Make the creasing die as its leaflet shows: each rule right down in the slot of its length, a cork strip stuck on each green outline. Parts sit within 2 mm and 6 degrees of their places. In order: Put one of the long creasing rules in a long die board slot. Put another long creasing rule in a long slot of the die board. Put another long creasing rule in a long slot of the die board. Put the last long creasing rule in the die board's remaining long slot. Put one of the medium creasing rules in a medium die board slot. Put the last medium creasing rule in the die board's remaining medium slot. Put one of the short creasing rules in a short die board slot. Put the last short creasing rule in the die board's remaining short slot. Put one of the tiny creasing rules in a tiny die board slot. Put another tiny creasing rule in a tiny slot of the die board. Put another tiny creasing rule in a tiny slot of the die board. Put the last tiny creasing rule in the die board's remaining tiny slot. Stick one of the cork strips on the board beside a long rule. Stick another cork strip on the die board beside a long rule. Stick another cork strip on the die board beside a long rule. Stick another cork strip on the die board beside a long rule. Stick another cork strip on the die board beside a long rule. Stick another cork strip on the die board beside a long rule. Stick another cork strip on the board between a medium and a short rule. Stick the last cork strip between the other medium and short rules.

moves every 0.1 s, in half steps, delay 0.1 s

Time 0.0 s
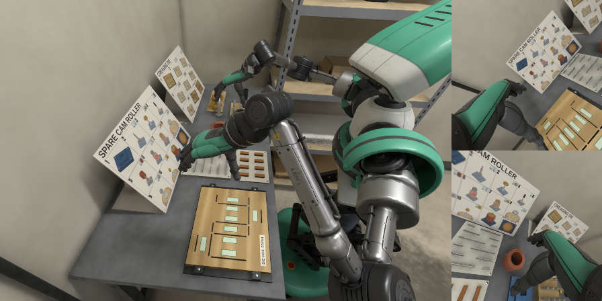C543 R505604434499600500407499538096t515488623i521606624m504606625r487607622l472604602e584589482 L494589332500600501593501463096t515512623i521394624m504394625r488393622l472396602e558595272

hold
R502494500e502490500 L502494500
R502482500e508468502 L502482500e498490502
R502464498e514444501 L504466498e496482506
R504450500500500502500e516430497 L504452498500500502500e492472510
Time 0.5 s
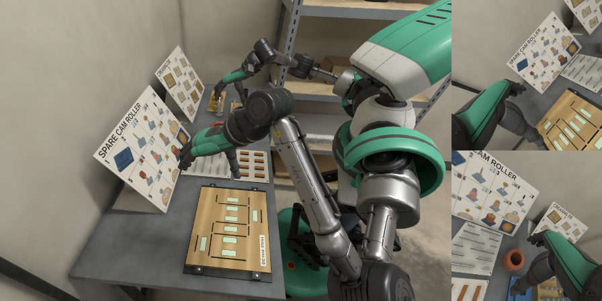C543 R505603434499600500407499538096t515488623i521606624m504606625r487607622l472604602e584586483 L494588332500600501593500463096t515512623i521394624m504394625r488393622l472396602e558594272

R504442498e516428495 L502444500e489468514
R502448500e514434495 L502446500e492462512
R500456500e512442494 L500456500e498462508
R498460502e512444494 L498458500e500460504
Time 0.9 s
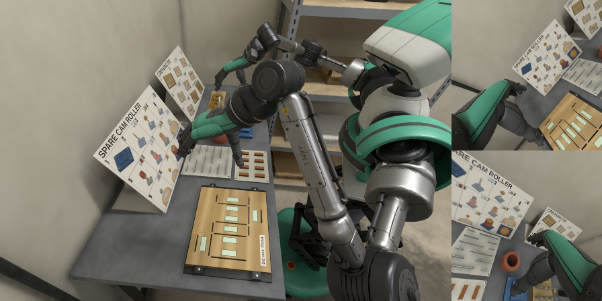C543 R506591434498600501407498538096t515488623i521606624m504606625r487607622l472604602e587572482 L495576332499600501593501463096t515512623i521394624m504394625r488393622l472396602e556588274

R500464500e510450494 L498462502e502464504
R500460500e510448494 L500458502e500462506
R500454500e510444494 L500456502e502458504
R500452502e510442494 L500454500e502458504
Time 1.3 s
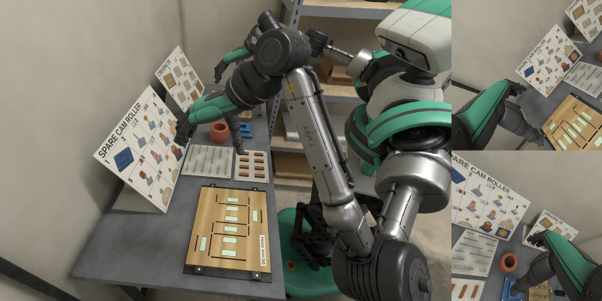C543 R506583434499600500407499538096t515488623i521606624m504606625r487607622l472604602e590562481 L494568332499600501593501463096t515512623i521394624m504394625r488393622l472396602e556580276

R500456502e508444494 L500456500e502458504
R498456500e508442494 L500454500e500458506
R498462500e508444494 L498460500e502458504
R500474500500500498500e508454496 L498472502e506464498
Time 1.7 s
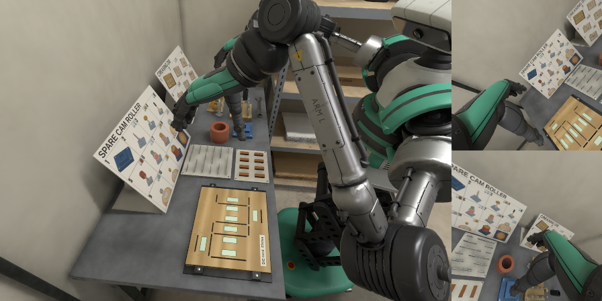C543 R506575434499600500407498538096t515488623i521606624m504606625r487607622l472604602e592550480 L494560332499600501593501463096t515512623i521394624m504394625r488393622l472396602e556572277

R500488502e504472498 Le506480498
Re502490500 L500498500500500498500
hold
hold
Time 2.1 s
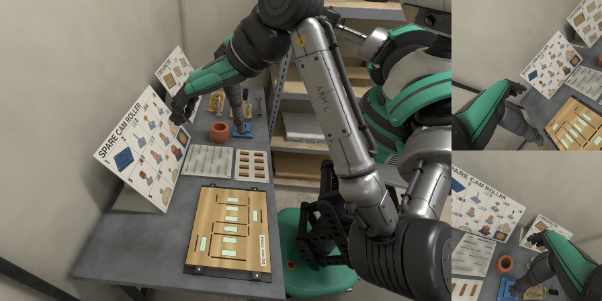C543 R506572434499600501407499538096t515488623i521606624m504606625r487607622l472604602e593543479 L494557332499600501593501463096t515512623i521394624m504394625r488393622l472396602e557567277

L500498500
hold
R500496502
R498494510
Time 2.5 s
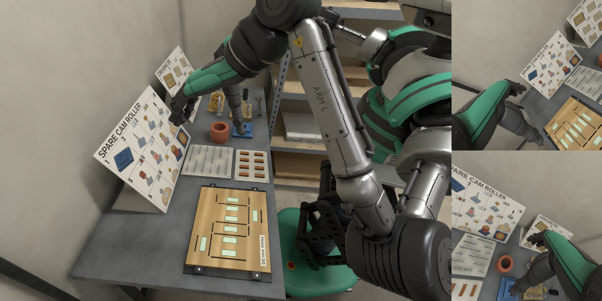C543 R505572434499600501407499538096t515488623i521606624m504606625r487607622l472604602e593544479 L494557332500600501593500463096t515512623i521394624m504394625r488393622l472396602e556567277

R493488526
R488482546
R483474567498500500500
R476468585
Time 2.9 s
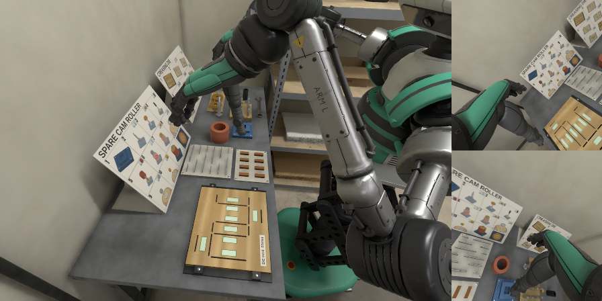C543 R504569440500600501407499538096t515488623i521606624m504606625r487607622l472604602e594543480 L494557332500600501593500463096t515512623i521394624m504394625r488393622l472396602e556567277

R472464597498500498500
R472462601
R472462599498500498500
R474464591
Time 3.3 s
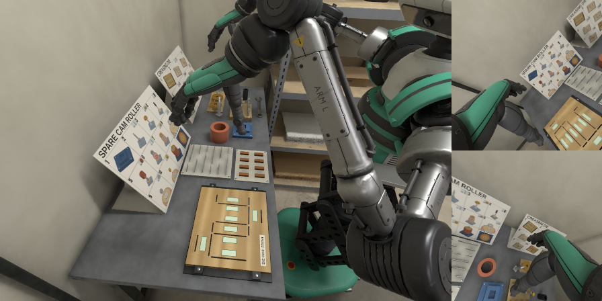C543 R499564457501600499407502538096t515488623i521606624m504606625r487607622l472604602e596542482 L494557332500600501593500463096t515512623i521394624m504394625r488393622l472396602e556567277

R479470577
R483476563
R486482547
R491488532
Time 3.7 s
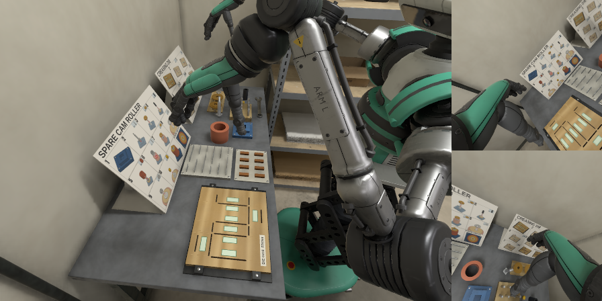C543 R494557475502600498407503538096t515488623i521606624m504606625r487607622l472604602e595539480 L494557332500600501593500463096t515512623i521394624m504394625r488393622l472396602e556567277

R495492518
hold
R500498502500500500500
hold
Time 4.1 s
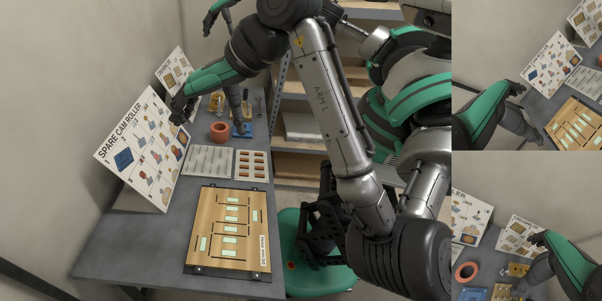C543 R493556478502600499407503538096t515488623i521606624m504606625r487607622l472604602e594538479 L494557332500600501593500463096t515512623i521394624m504394625r488393622l472396602e556567277

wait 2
B501497507
B504490521
B507482539
B510476554
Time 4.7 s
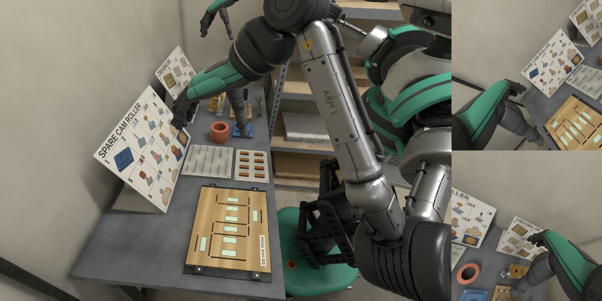C543 R490556474502600499406503534096t515488623i521606624m504606625r487607622l472604602e592538480 L496557329500600501594501466096t515512623i521394624m504394625r488393622l472396602e559567277

B512471565
B514468571
B514467572
B514469568
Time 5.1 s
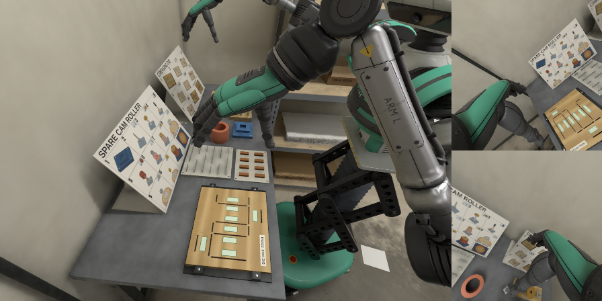C543 R474556462503600499401503517096t515488623i521606624m504606625r487607622l472604602e575538483 L507557319500600501599501484096t515512623i521394624m504394625r488393622l472396602e577567278

B511474559
B508480544
B505488526
hold
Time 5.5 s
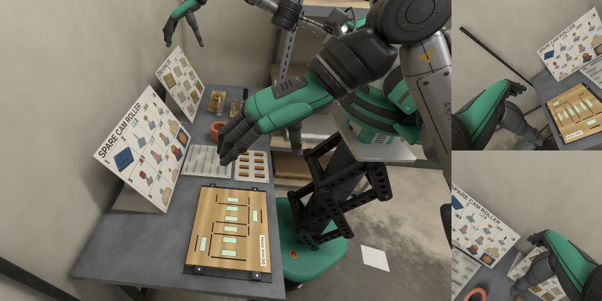C543 R463556448503600499400503502096t515488623i521606624m504606625r487607622l472604602e558538484 L516557312500600501600500499096t515512623i521394624m504394625r488393622l472396602e593567282

hold
hold
hold
hold
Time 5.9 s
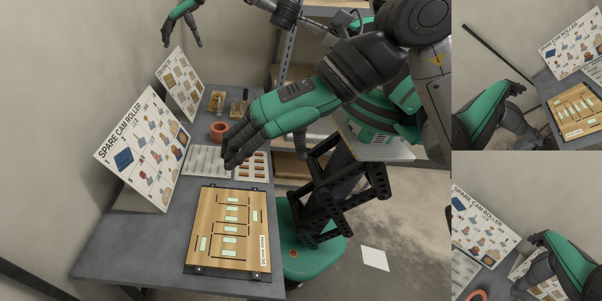C543 R463556446503600500400503501096t515488623i521606624m504606625r487607622l472604602e556538484 L517557311500600501600500500096t515512623i521394624m504394625r488393622l472396602e595567283

hold
hold
hold
hold
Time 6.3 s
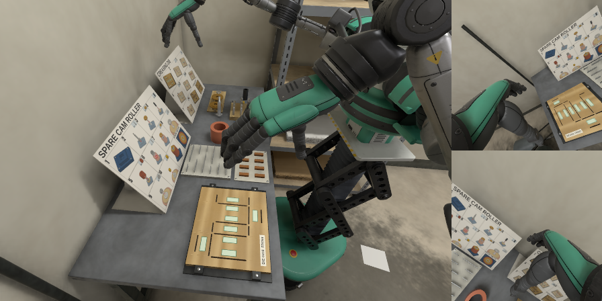C543 R463556447503600499400503501096t515488623i521606624m504606625r487607622l472604602e556538484 L517557312500600501600500499096t515512623i521394624m504394625r488393622l472396602e595567283

E498503
E492510
E488515
E489514
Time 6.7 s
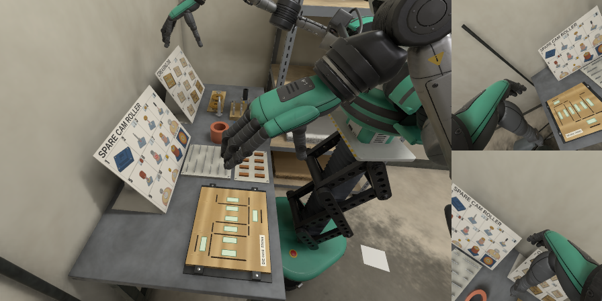C543 R463556447503600499400503501096t515488623i521606624m504606625r487607622l472604602e556538484 L517557311500600501600500499096t515512623i521394624m504394625r488393622l472396602e595567283

hold
hold
hold
hold
hold
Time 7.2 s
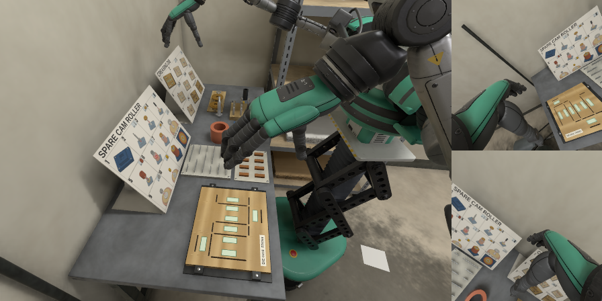C543 R463556447503600499400503501096t515488623i521606624m504606625r487607622l472604602e556538484 L517557312500600501600500499096t515512623i521394624m504394625r488393622l472396602e595567283

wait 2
Lr500502500
Li501500500m501500500r500520501l501508504
Li502500500r501552487l503537506
Li502500500m502500500r502561457l507561486
Lr502539448l506551460
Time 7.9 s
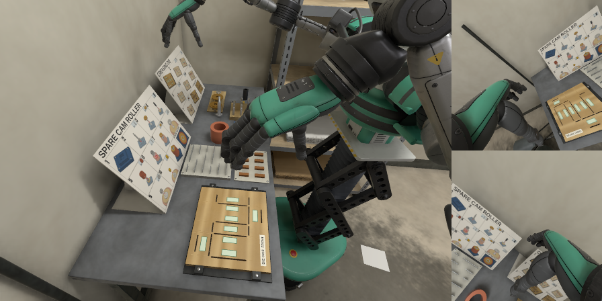C543 R463556447503600499400503501096t515488623i521606624m504606625r487607622l472604602e556538484 L517557311500600501600500499096t515512623i522395624m505394625r488421621l473411608e595567283

Lr501511463l504524457
Lr501501489l500503476
Lr500500498l500500492
L499500502t500498501i500506501m500503500r500500497l500499495
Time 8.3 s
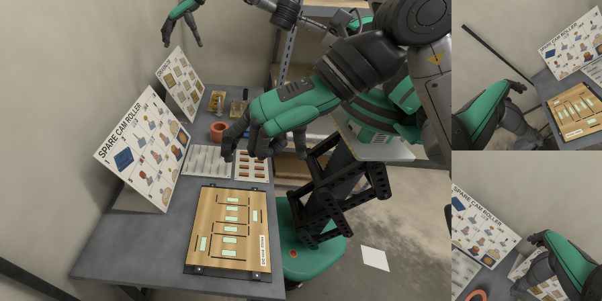C543 R463556447503600499400503501096t515488623i521606624m504606625r487607622l472604602e556538484 L517557312500600501600500499096t515512623i523394624m506394625r490460569l479462567e595567283

L499506508t500492501i500511501m500508500
L500516517t500489501i501514500m500512500
L498534533t500487500i501512500m500512500
L494548549t500488500i500512500m500512500
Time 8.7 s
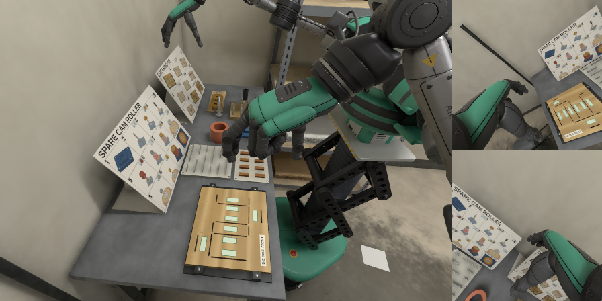C543 R463556447503600499400503501096t515488623i521606624m504606625r487607622l472604602e556538484 L517558312500600501600500499090t515506624i523404625m506400625r490460566l478461560e595568283

L491564567499502502500t500487500i500513500m500512500
L489576577t500486500i500512500m500512500
L491582584501502503500t500488500i500512500m500512500
L491582584501502503500t500490500i500512500m500512500
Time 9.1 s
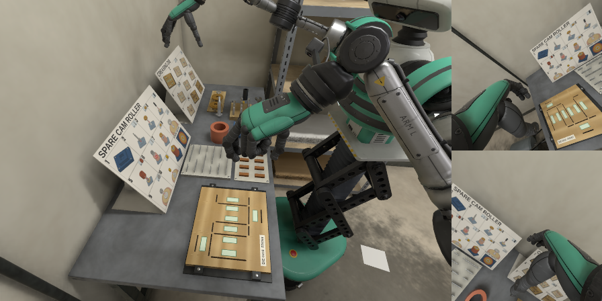C543 R463556447503600499400503501096t515488623i521606624m504606625r487607622l472604602e556538484 L515570325499600500600501499053t515488624i524423625m506418625r490460566l478461560e595573284

L491582584501504503500t500491500i500512500m500512500
L490582582t500491500i500505500m500512500
L489582584500502504500t500490500i500505500m500507500
L491582584499502504500t500491500m500505500
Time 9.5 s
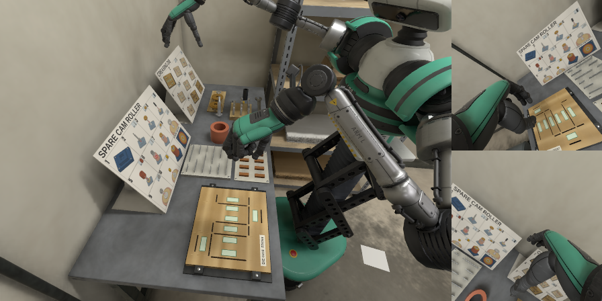C543 R463556447503600500400503501096t515488623i521606624m504606625r487607622l472604602e556538484 L512587342498600500600502497026t515476624i524436625m506434626r490460566l478461560e591581288

L491582584499504504500t500496500i500503500m500503500
L491580584t500501500m500501500
L491580584500502504500t500495499i499504499m500504499r500500499l501500499
L491582584500502504500t500498500i500501500m500501500r501500500l501500500
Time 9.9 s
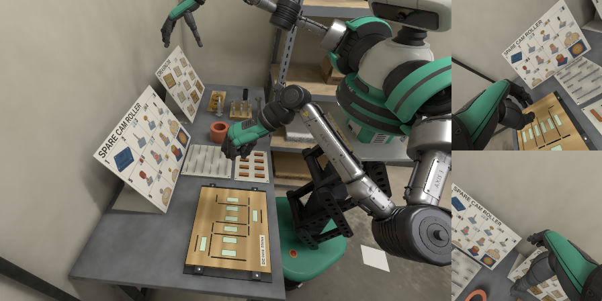C543 R463556447503600500400503501096t515488623i521606624m504606625r487607622l472604602e556538484 L510604358496600499600504496015t515469624i524439626m506439625r490460566l478461560e585590296

L490582582t500496499i500502499m500502499r500499500l500500499
L490582582501502503500t500501500i500498500m500499500r500500501l500501500
L489582584500504504500
L492582583
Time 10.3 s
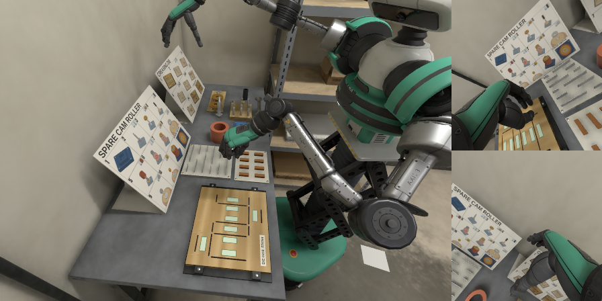C543 R463556447503600500400503501096t515488623i521606624m504606625r487607622l472604602e556538484 L508620375494600500600506495009t515465624i524441625m506441625r490460566l479461559e581600306

L490578580l500499500e485532556
L490574575500502504500
L492566565
L494556554
